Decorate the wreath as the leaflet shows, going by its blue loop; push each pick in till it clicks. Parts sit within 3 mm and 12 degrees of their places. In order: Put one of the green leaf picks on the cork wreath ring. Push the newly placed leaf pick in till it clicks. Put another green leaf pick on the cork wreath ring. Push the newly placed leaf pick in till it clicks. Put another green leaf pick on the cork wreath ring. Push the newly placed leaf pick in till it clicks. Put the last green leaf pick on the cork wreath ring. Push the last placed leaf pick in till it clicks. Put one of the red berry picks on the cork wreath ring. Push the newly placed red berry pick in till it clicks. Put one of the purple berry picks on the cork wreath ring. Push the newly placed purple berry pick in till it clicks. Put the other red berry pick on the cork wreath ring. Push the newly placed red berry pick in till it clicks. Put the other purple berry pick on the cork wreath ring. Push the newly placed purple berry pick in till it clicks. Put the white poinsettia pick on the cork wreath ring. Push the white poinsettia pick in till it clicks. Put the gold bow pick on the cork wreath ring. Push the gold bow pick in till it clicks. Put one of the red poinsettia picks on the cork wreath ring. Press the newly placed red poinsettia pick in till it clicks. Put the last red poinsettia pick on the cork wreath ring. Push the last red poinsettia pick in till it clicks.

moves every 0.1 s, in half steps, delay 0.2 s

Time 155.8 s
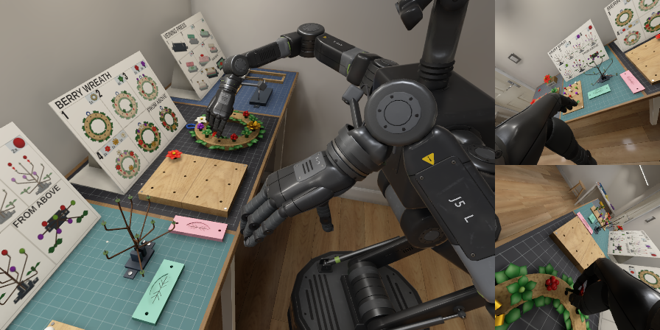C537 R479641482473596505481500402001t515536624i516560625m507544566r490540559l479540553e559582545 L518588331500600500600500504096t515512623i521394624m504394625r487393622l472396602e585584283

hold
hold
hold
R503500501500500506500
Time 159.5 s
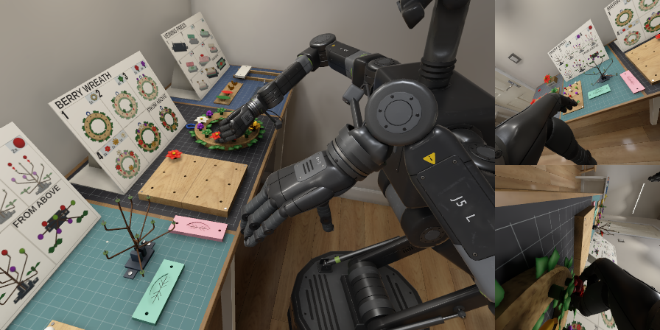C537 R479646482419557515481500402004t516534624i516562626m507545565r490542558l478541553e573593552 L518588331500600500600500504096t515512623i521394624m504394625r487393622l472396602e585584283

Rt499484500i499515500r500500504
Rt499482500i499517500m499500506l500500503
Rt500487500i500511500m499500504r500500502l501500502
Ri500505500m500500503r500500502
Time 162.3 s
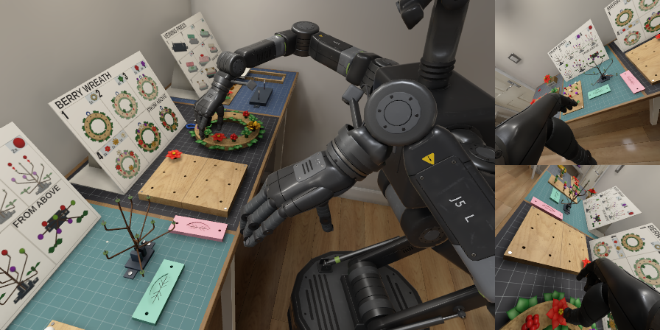C537 R473636475498600502434500425038t515510624i515583626m506544574r490540566l479539559e550580539 L518588331500600500600500504096t515512623i521394624m504394625r487393622l472396602e585584283

hold
hold
R506498504498506501500t500502500i500498500
R508500509498514501500t500505500i500496500
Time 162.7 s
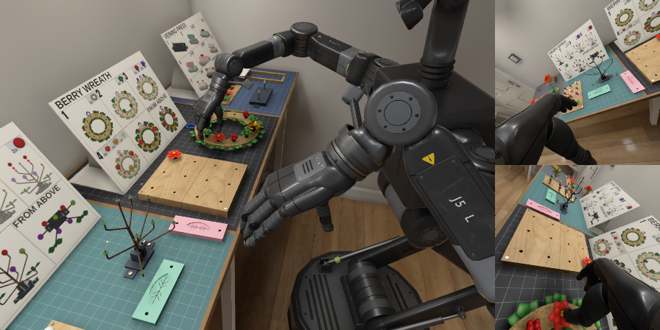C537 R472637475500600500432500427038t515510624i515583626m506544574r490540566l479539559e550580539 L518588331500600500600500504096t515512623i521394624m504394625r487393622l472396602e585584283

R512500512500522500500i500496500
R515500515500528500500t500504500i500495500
R515498515500530500500t500501500i500498500
R515500515500530500500t500505499i500494499m500500499r500500499l500500499
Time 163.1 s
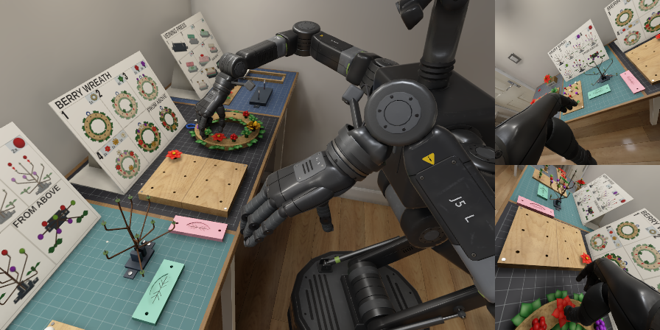C537 R474638477500600500422500438032t515514624i515579626m506544574r490540566l479539559e553580541 L518588331500600500600500504096t515512623i521394624m504394625r487393622l472396602e585584283

R515500515500530500500t500499500i500499500m500499500r500501500l500501500
R515502515500528500500t500504500i500495500r500500499l500500499
R514510512500524500500t499500500i500502500m500500501r500500501l500500501
R510518509500516500500
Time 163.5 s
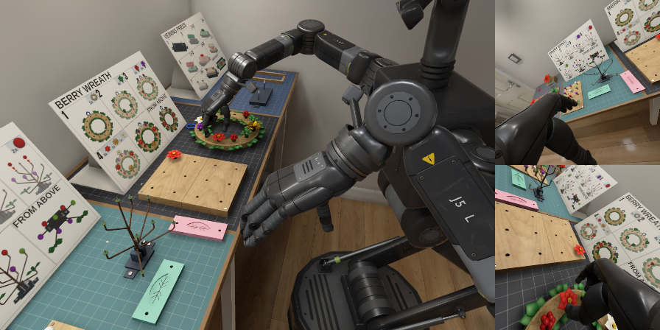C537 R477638480500600500410500457028t515516624i515575625m506543574r490541566l479539559e557579544 L518588331500600500600500504096t515512623i521394624m504394625r487393622l472396602e585584283

R507524506500510500500t500499500
R503524501
R502514499
hold
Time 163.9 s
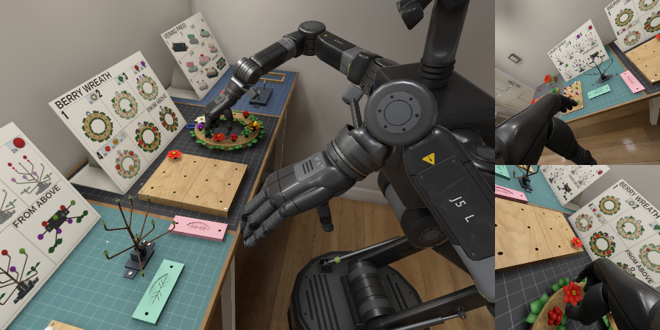C537 R479643482500600499407500464028t515517624i515577625m506544575r490540566l479539560e558581544 L518588331500600500600500504096t515512623i521394624m504394625r487393622l472396602e585584283

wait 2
R501498502t500505500i500496500
hold
Rt500505500i500496500
Rt500504500i500496500
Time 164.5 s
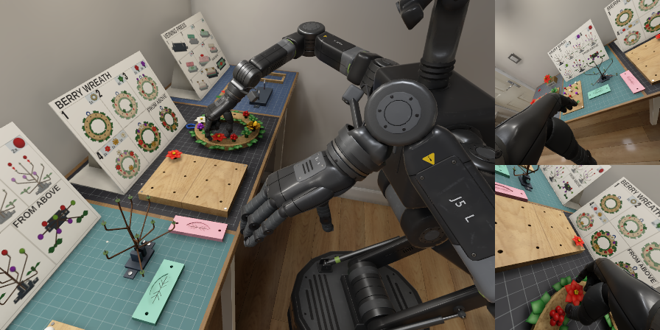C537 R478644482500600500407500464025t515519624i515575625m506544575r490540566l479539560e558581544 L518588331500600500600500504096t515512623i521394624m504394625r487393622l472396602e585584283

R502498499t500499500i500496500
Ri500499500
Rt500502500m500500499r500500499l500500499
Rm500500498r500500498l500500498
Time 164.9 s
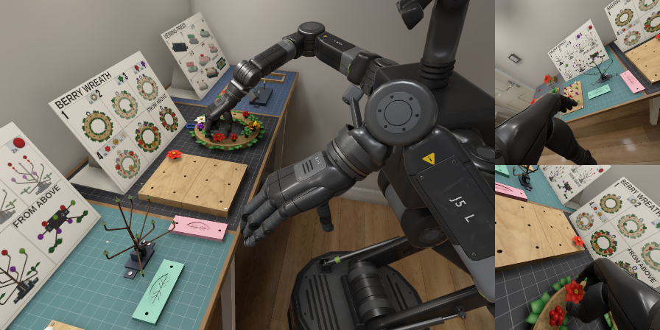C537 R479644482500600500407500464023t515520624i515572625m506544575r490540566l479539560e558581544 L518588331500600500600500504096t515512623i521394624m504394625r487393622l472396602e585584283

R503498501500490500500i500499500
R503498501500476500500i500498500m500500498r500500498
R500498500500464500500e500498500
R500498500500456500500t500502500i500497500
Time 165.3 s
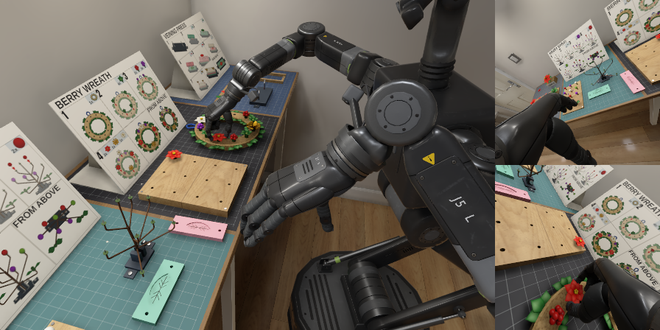C537 R479644482500600500410500456022t515521625i515572625m506544573r490540564l478539558e558582545 L518588331500600500600500504096t515512623i521394624m504394625r487393622l472396602e585584283

R502498499500454500500t500503499m500500499l501500499
R503498501500458500500
R502498499501470502500
R502498499501486502500
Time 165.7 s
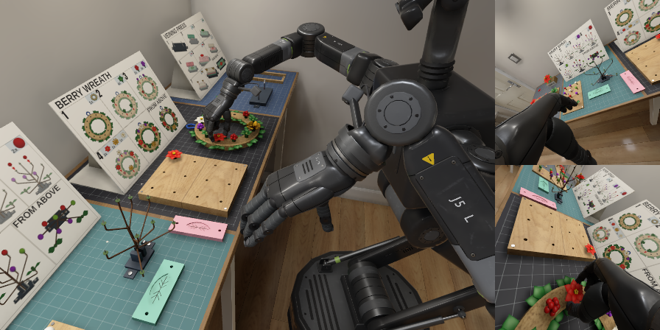C537 R479644482500600500428500431021t515521624i515572626m506544571r490540564l479539557e557583544 L518588331500600500600500504096t515512623i521394624m504394625r487393622l472396602e585585283

R502498499500496500500
Rt500503500
hold
Rt500501500i500499500
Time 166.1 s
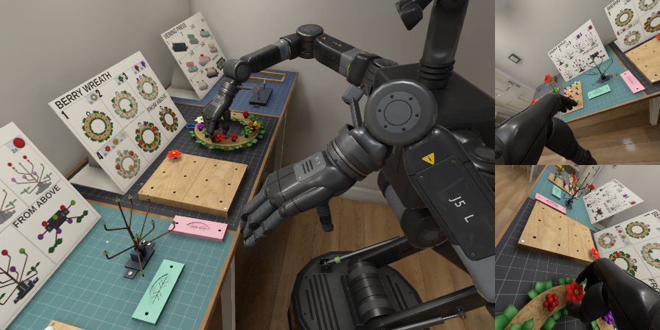C537 R479644481500600500433500426021t515521624i515571626m506544571r490540564l479539557e557583544 L518588331500600500600500504096t515512623i521394624m504394625r487393622l472396602e585585283

Rt500500499i500501500
Rt500499500
Rt500498500i500502500
Rt500498500i500503500
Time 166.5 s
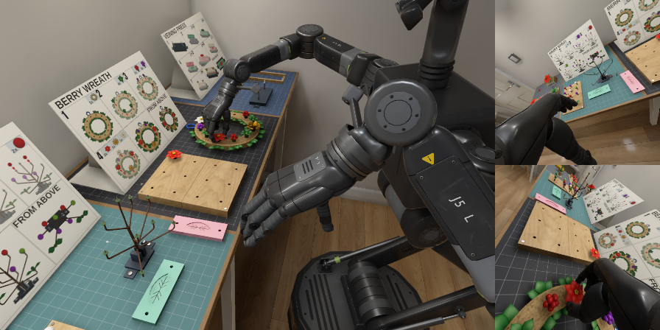C537 R479644481500600500433500426023t515520624i515572626m506544571r490540564l479539557e557583544 L518588331500600500600500504096t515512623i521394624m504394625r487393622l472396602e585585283

Rt500497500i500503500
Rt500496500i500505500m500500501r500500501l500500501
Rm500500502r500500502l500500502
Rm500500503
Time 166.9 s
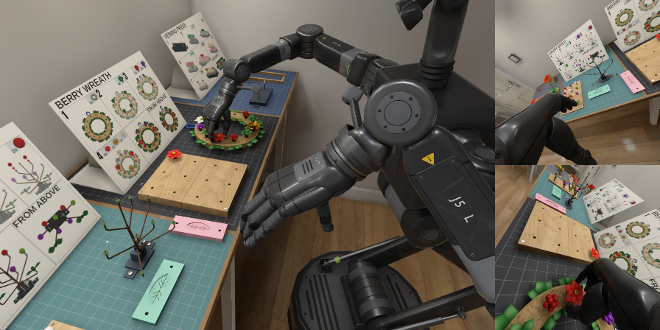C537 R479644481500600500433500426027t515517624i515576626m506544571r490540564l479539557e556583544 L518588331500600500600500504096t515512623i521394624m504394625r487393622l472396602e585585283

hold
R501492502r500500501
R501482502
R499476498
R494474492
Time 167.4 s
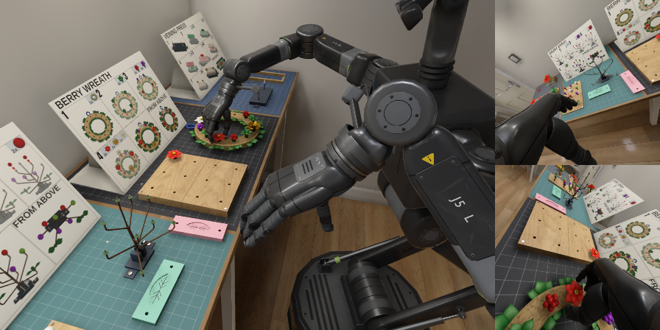C537 R478643482500600500433500426031t515515624i515578626m506544574r490540566l479539559e557583544 L518588331500600500600500504096t515512623i521394624m504394625r487393622l472396602e585585283

R487480484e481486486
R478490474e472486479
R478498474
R486502482
